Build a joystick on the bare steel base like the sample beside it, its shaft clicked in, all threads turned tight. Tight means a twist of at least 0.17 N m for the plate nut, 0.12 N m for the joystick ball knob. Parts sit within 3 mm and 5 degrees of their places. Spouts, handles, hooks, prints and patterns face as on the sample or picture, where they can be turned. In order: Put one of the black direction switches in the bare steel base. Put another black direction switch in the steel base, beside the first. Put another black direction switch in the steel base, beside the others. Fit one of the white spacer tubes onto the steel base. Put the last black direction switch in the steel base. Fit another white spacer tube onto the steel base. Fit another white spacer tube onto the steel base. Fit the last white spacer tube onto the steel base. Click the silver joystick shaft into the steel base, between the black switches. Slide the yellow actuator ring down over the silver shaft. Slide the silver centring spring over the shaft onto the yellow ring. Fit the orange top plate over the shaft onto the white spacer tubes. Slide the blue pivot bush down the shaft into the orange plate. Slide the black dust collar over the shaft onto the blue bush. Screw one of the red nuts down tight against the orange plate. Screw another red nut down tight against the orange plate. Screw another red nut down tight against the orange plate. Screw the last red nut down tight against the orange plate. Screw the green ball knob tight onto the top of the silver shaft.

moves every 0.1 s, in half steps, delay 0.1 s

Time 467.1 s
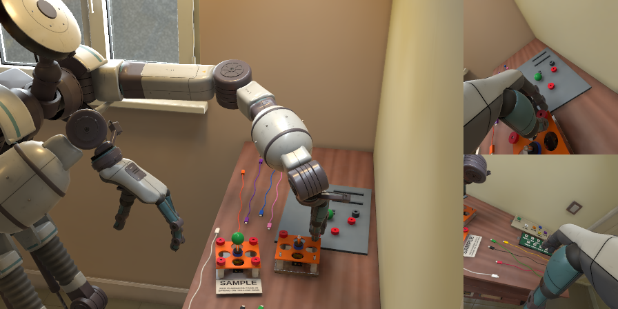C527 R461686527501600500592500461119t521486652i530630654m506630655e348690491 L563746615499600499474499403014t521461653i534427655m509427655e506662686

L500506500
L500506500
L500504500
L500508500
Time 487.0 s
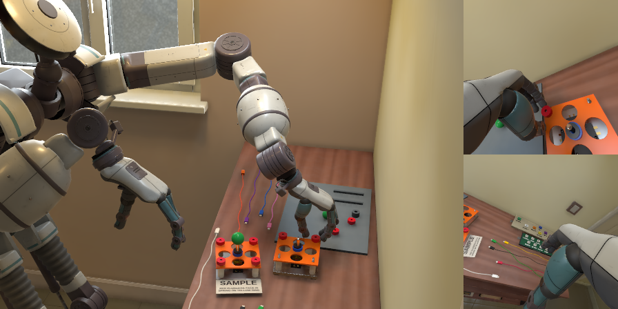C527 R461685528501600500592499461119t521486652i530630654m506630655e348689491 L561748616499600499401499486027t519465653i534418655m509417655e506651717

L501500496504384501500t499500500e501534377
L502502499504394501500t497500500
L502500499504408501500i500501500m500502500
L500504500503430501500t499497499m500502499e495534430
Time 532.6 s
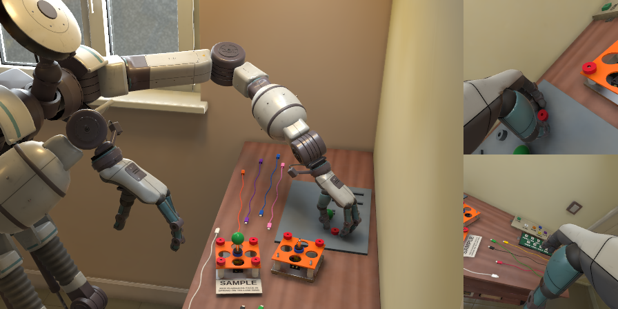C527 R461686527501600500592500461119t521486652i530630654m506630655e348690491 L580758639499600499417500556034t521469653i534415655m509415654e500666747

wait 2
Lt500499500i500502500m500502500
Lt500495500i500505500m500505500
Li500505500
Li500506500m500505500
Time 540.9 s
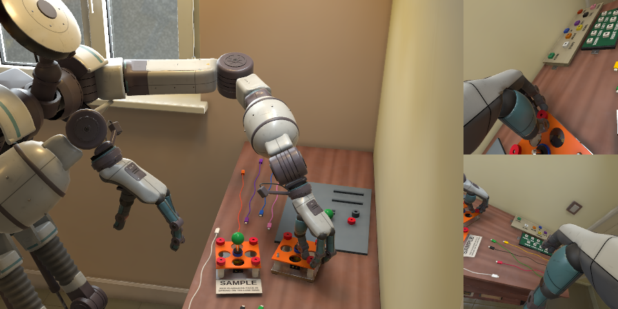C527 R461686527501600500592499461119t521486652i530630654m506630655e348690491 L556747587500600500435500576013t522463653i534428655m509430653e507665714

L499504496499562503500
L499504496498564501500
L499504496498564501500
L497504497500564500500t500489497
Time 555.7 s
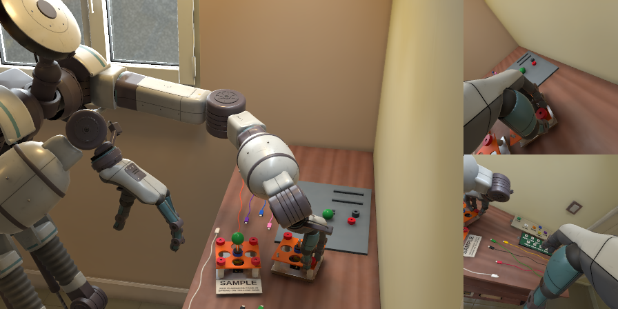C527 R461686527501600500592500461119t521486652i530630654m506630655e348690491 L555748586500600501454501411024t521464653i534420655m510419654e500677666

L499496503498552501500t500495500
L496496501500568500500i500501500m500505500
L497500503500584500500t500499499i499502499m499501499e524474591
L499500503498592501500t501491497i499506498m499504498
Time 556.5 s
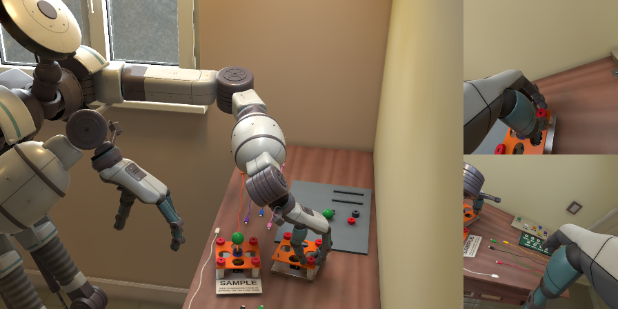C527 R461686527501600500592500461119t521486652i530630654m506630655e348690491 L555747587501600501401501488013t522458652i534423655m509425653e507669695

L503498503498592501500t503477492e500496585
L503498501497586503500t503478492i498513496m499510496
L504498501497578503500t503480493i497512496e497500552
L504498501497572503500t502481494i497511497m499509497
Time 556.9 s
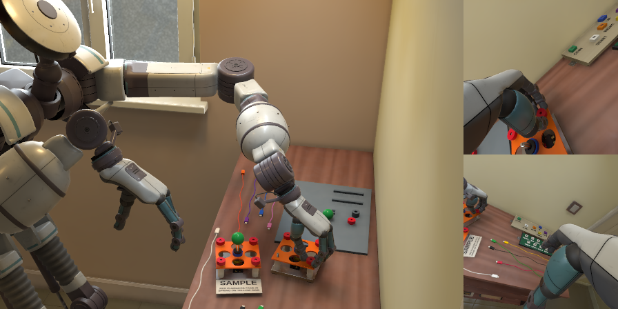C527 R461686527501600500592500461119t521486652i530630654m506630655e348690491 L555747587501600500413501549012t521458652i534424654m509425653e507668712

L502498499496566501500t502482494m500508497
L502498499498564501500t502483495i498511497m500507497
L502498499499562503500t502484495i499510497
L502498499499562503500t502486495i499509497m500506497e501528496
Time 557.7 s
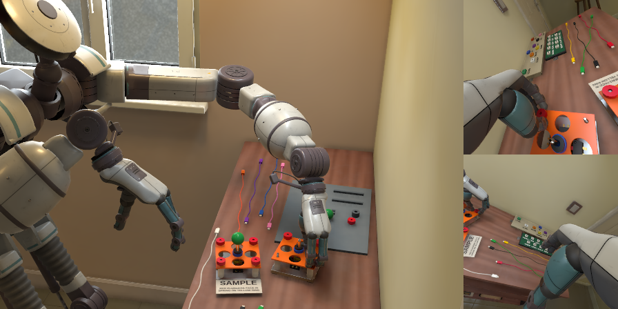C527 R461686527501600500592500461119t521486652i530630654m506630655e348690491 L556747587500600498486502599013t521458652i534424655m509425654e507676716

L500500500500556500500
L500500500500544500500t502486496i498508498m500506498
L500500500500516500500t501494498i499503499m500502499
L498500501500486500500t500501500i501500500m501500500
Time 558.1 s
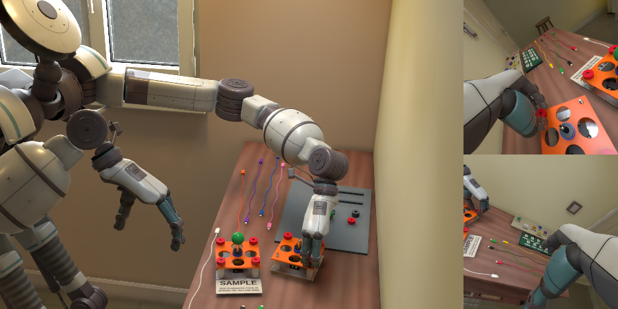C527 R461686527501600500592500461119t521486652i530630654m506630655e348690491 L556747587499600497524503597013t521458652i534424655m508426654e507683707

L498498501502460499500i500499500m500499500e502474535
L498496501502444499500m500499500
L498496501500436500500t501501500i500498500m500499500
L498500501500434500500t501502500i500497500m500498500
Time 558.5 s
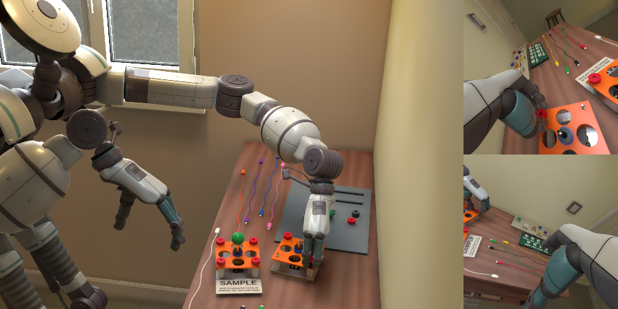C527 R461686527501600500592500461119t521486652i530630654m506630655e348690491 L556746587499600499504501600017t521460653i534422655m509424654e507679712

L498500501499436498500t501504500i500496500m500496500e502444523
L498500501499440498500t501504500m500496500
L497500499499440498500t500502500e500482511
L497502499500438500500t500501500
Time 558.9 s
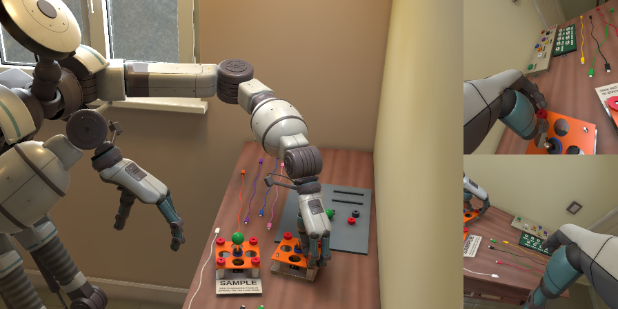C527 R461686527501600500592500461119t521486652i530630654m506630655e348690491 L555747587500600499461501592024t521464653i534418655m509420654e507670717

L499502498500434500500
L500498500499430498500t500501501
L497500499501426497500
L497500497501420497500i499500500e503498448
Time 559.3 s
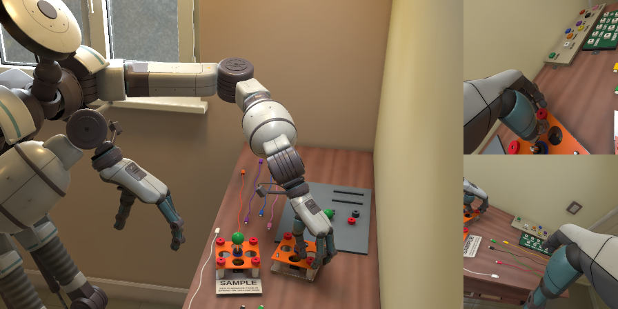C527 R461686527501600500592500461119t521486652i530630654m506630655e348690491 L555747587499600499424500565026t522465653i534418655m509418654e507669716

L499498496501414497500t500501500
L499500496502410499500e500498415
L499500496504406499500
L498500494504404499500e492506393
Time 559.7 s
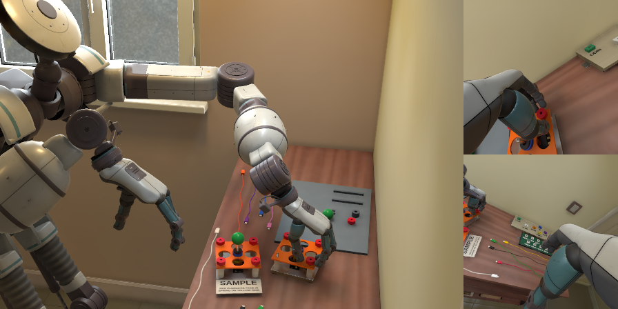C527 R461686527500600500592500461119t521486652i530630654m506630655e348690491 L554747587499600498401500513027t521466653i533418655m509418654e507670704

L496502495505404496500e488500386
L499500496506404494500
L501496496510408492500e475510380
L501498496510414492500t500499500i500501500
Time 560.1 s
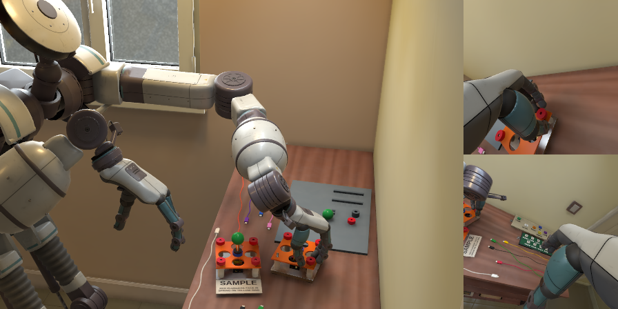C527 R461686527500600500592500461119t521486652i530630654m506630655e348690491 L555747586501600500414501449028t521466653i533418655m509418654e505671684

L501500496506430498500t500498500i500502500
L500506500498448505500t501493499i500504499m500503499
L502504506492468507500t500498500i500502500m500501500
Lt500494499i500503499m500503499
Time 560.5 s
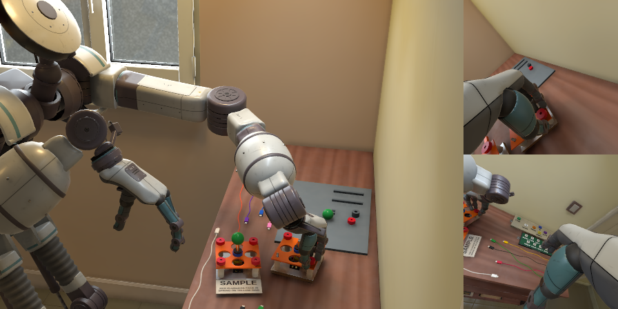C527 R461686527501600500592500461119t521486652i530630654m506630655e349690491 L555748586501600503449503414025t522464653i533420655m509419654e501676666

Lt499502500i500499500m500500501
L499500498
hold
L500500500500504500500t500499500i500501500m500502500
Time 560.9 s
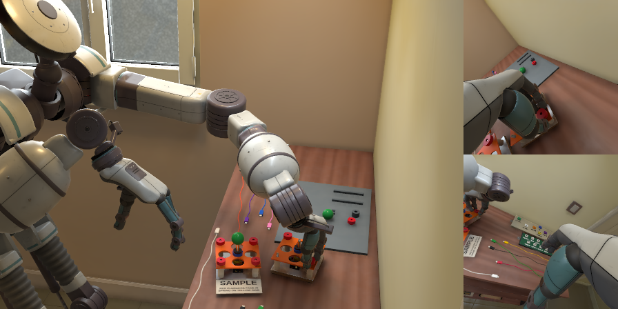C527 R461686527501600500592500461119t521486652i530630654m506630655e349690491 L555748586499600500454500411022t521463653i533420654m509420654e500677666

L498498501500514500500t500496500i500504500m500505499e505488515
L498496501499530498500m500505499
L498496501499552498500t500496500i500504500m500504500
L498500501500572500500t501495499i500503499m500502499e522476575
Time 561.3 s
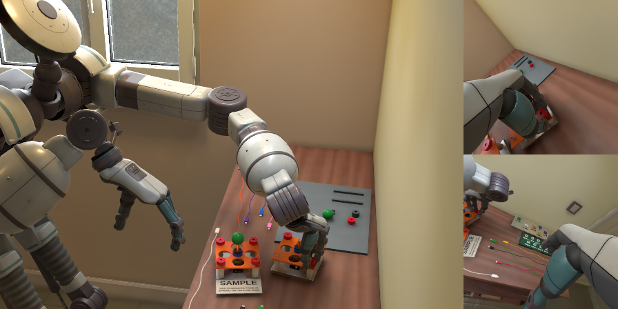C527 R461686527501600500592500461119t521486652i530630654m506630655e348690491 L555747586500600501446500416018t521461653i534422655m509423654e501675669

L499500503500586500500t502483495i499509497m500507497
L499500503500592500500t503473489i498515494m499512494e520472601
L499500504498594501500t502475491i498513496m499511495
L501498504499594503500i497514496m499511496e512482606
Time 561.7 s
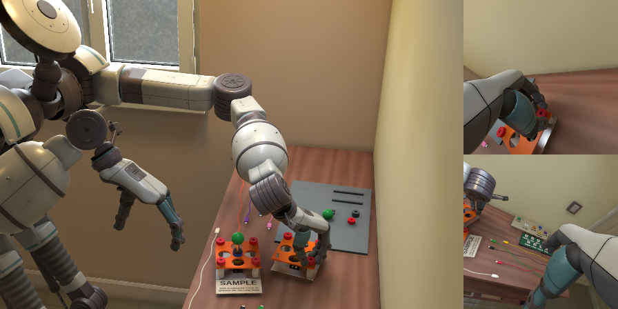C527 R461686527501600500592500461119t521486652i530630654m506630655e348690491 L554748586501600501409501458013t522458652i534423654m509426653e506670686

L504498505499594503500t501478492i497513496
L504498505498594501500t501479492m500510496e503492599
L504500505496592501500t501481493i498512496m500508496
L505498502496586501500t500483494i498511497m500507497e498498568
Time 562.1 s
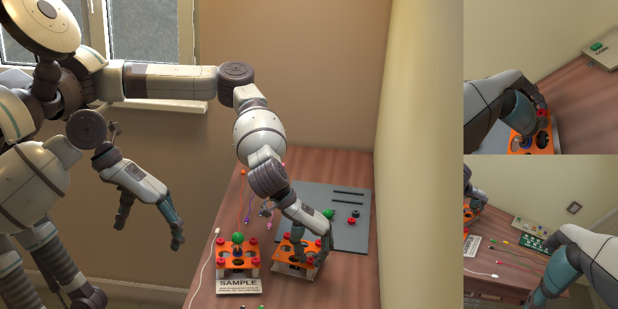C527 R461686527501600500592500461119t521486652i530630654m506630655e348690491 L554747587501600501402501522012t523457652i533424654m508427654e507668705

L505498502497578503500t500484495i499510497
L504498501499572503500t499485495m500506497
L504500501498566501500e497506529
L504500501498562501500t499486496i498509497m500505498
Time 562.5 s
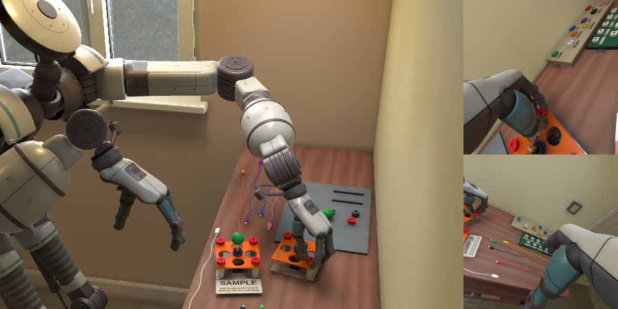C527 R461686527501600500592500461119t521486652i530630654m506630655e348690491 L555747587501600500429500571012t523458652i534424654m508426654e507668716

L504498501499560503500i498508498
L504500501499562503500t500487496
L504500501499564503500
L502500499499564503500t500487496i498508497
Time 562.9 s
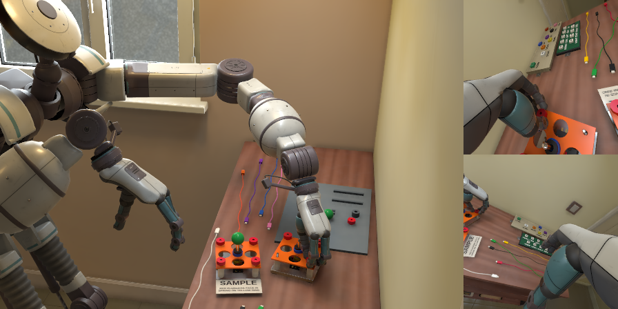C527 R461686527501600500592499461119t521486652i530630654m506630655e348690491 L555747587501600499466501594013t522458653i534424655m508426654e507671717

L502500499499564503500t500488496m500505498e499542462
L502500499501564502500t499489496i499507497
L502500499501554502500
L500502500501540502500t500490497i499507498m500504498
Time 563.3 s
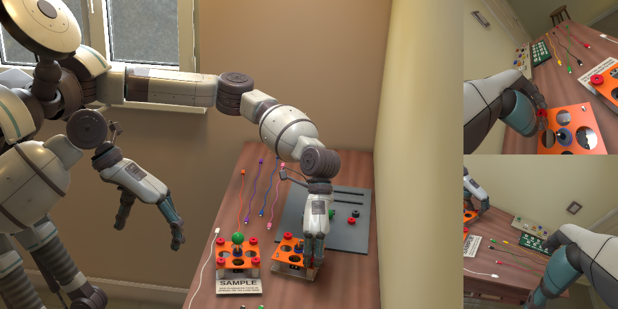C527 R461686527501600500592500461119t521486652i530630654m506630655e348690491 L556747587500600498510502600013t522458652i534423654m508426654e507680711

L500500500501512502500t500496500i499502500m500501500
L498500501501484502500t501500500i500499500m500499500
L498498501500458500500i500498500e503474539
L498498501500442500500t501500500m500499500
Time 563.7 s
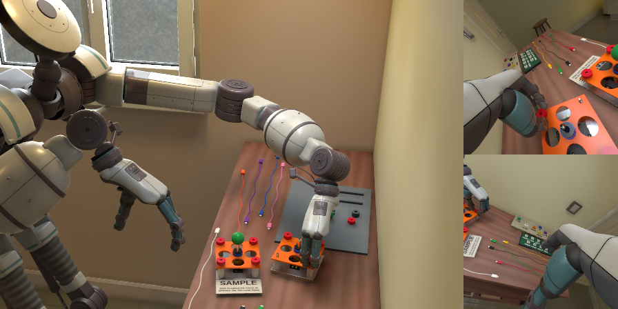C527 R461686527501600500592500461119t521486652i530630654m506630655e348690491 L556747587499600498521502598015t521460653i534424654m508425654e506683708

L498498501500436500500t501501500i499498500m500499500
L498498501500434500500t500502500i499497500m500498500
L497498499499436498500t501504499i499495500m500496499
L497500499499438498500i500496500m500496499
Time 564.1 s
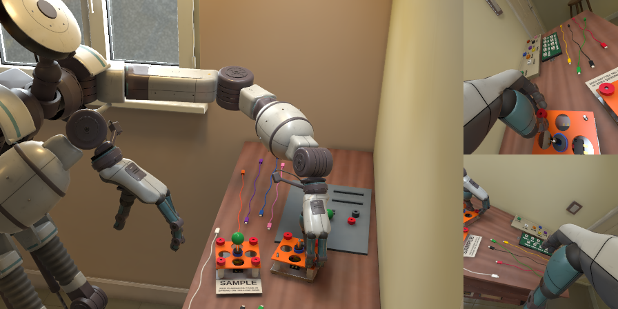C527 R461686527501600500592500461119t521486652i530630654m506630655e348690491 L555747587499600499480501598019t521461653i534420654m508422654e507674716

L497502499500440500500t500502500i500499500m500497500e500482506
L497502499500438500500t500502501
L499502498499434498500
L499496498499430498500
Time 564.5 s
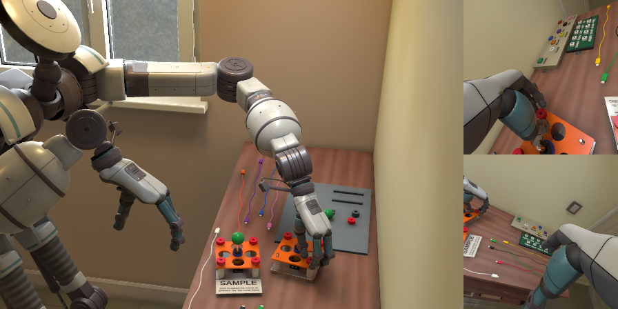C527 R461686527501600500592500461119t521486652i530630654m506630655e348690491 L555747587499600499441500581026t522465653i533417654m508419654e507669717

L497500499499424498500t500501500m501499500
L495502498502420499500e502500446
L497502497502414499500
L498498494502408499500e499500413
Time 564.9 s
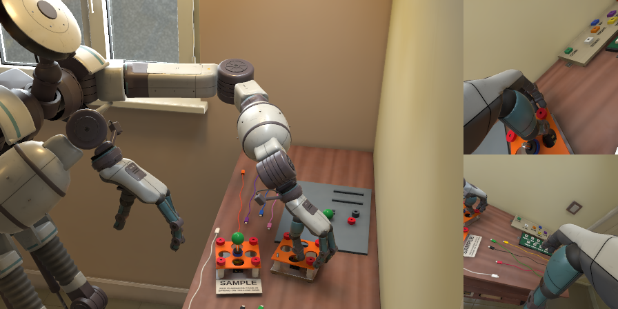C527 R461686527501600500592500461119t521486652i530630654m506630655e348690491 L554747587499600498409500542027t522466653i533418654m509418654e507669711

L499502496504404499500
L498498494504404499500e492506393
L496500495505404496500e487498384
L498500494506404494500
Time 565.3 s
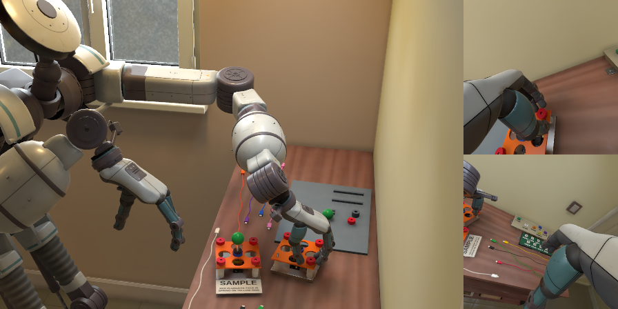C527 R461686527500600500592500461119t521486652i530630654m506630655e348690491 L554747587499600498402499479028t522466653i533418654m509418654e507670694

L498498494510408492500e473512376
L499500496510416492500
L499500498506432498500i500499500
L501506502496450506500t500494499i500502500m500502500
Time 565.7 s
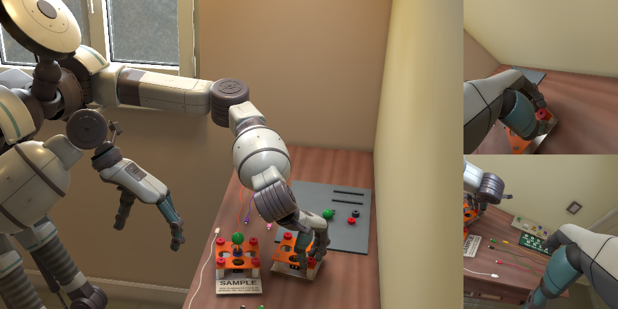C527 R461686527500600500592500461119t521486652i530630654m506630655e348690491 L555747586503600503434505425028t522466653i533418654m509418654e502672672

L503504503492470507500t500498500i500501500m500501500
Lt500496500m500501500
Lt500502500
Lt500499500i500501500m500501500
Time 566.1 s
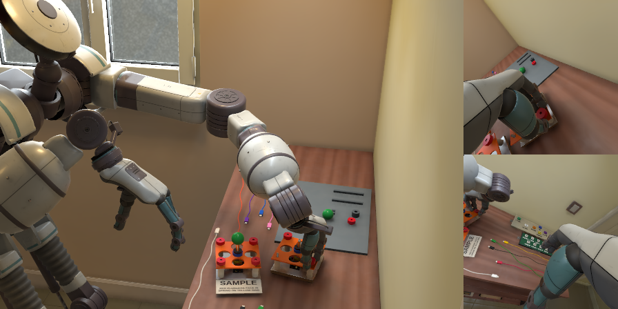C527 R461686527501600500592500461119t521486652i530630654m506630655e348690491 L555748586499600501454500411024t522463653i533419654m509419654e500676666

Lt500493498i500504499m499504499
L500500500500504500500t500500501i500501500m500501500
L500498500500516500500t499498501i500504501m500504501
L501498502499532498500t500504501i500499501m500503501e513482536
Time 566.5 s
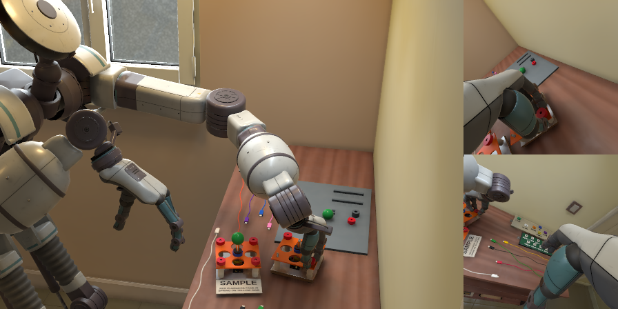C527 R461686527501600500592500461119t521486652i530630654m506630655e348690491 L555748586499600501453500412019t522460652i533420654m509421654e500676666

L499498503499554498500m500504500
L498498501500572500500t501491497i500505498m500503498
L499500503501586502500t502477493i499512496m499508496e522472594
L499498503498592501500t503467488i498518494m499513494
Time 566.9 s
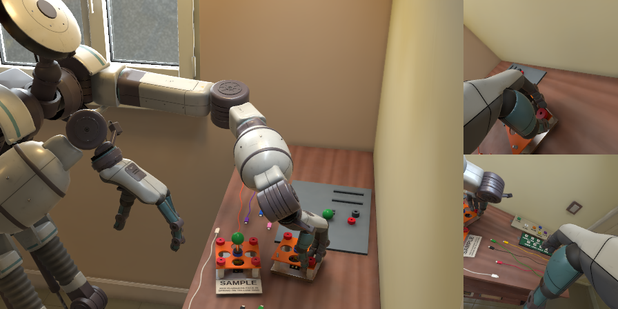C527 R461686527501600500592500461119t521486652i530630654m506630655e348690491 L555748586500600501426501433019t522462653i533420655m509424654e504673676

L499498504498594501500m499513494e517474609
L502498506498594501500
L504498505498596501500t502475490i497515495m500511495e507488606
L505498502497594503500t502476491i497513496m500510496
